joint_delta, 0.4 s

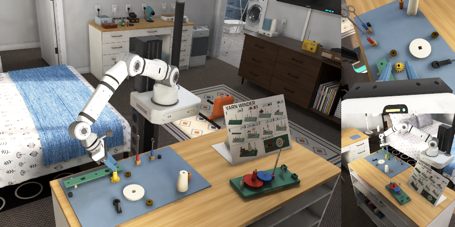R joints 63 61 66 26 80 -142, 415 -492 953, 21 55 -81, 93 -37 -1, 38. Torso joints 594. Base. Camera 1436 -959 1811, -71 52 -47, 56 83 8

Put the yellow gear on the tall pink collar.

R498536493503473488500 B500500500
